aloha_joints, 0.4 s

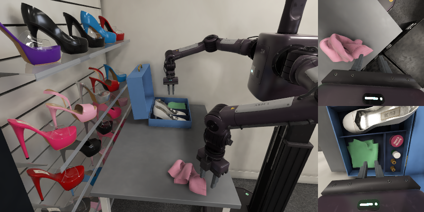R joints 94 41 -122 52 -72 22 7, 563 -425 138, -9 1 -100, 99 10 -9, 20. L joints 90 82 -122 120 -60 -15 -14, 329 344 82, 2 -3 -100, -68 73 -3, 46. Torso joints 808. Base. Camera 436 890 629, 15 -90 -42, -98 -18 2
[1.575, 1.437, -2.123, 2.091, -1.045, -0.254, -0.246, 0.41, 1.635, 0.716, -2.131, 0.903, -1.265, 0.378, 0.116, 0.19, 0.808, 0.000, 0.000, 0.000]

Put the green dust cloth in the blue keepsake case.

[1.574, 1.437, -2.124, 2.091, -1.043, -0.255, -0.247, 0.42, 1.625, 0.857, -2.106, 1.179, -1.165, 0.233, 0.287, 0.00, 0.809, 0.000, 0.000, 0.000]
